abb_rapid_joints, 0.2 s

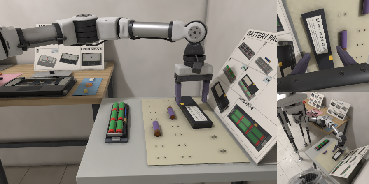R joints -42 96 95 60 82 88 65, 882 143 48, 0 0 -100, -99 -14 0, 78. Torso joints 619. Camera 739 -548 340, -5 93 -35, 100 4 -2
MoveAbsJ [-42.4,95.7,95.5,59.9,82.1,88.1,64.7], vmax, fine, tool0;
g_MoveTo 78.1;
Set_torso [618.7];

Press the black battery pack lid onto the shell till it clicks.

MoveAbsJ [-41.9,94.8,96.0,58.7,82.6,87.4,65.8], vmax, fine, tool0;
g_MoveTo 73.1;
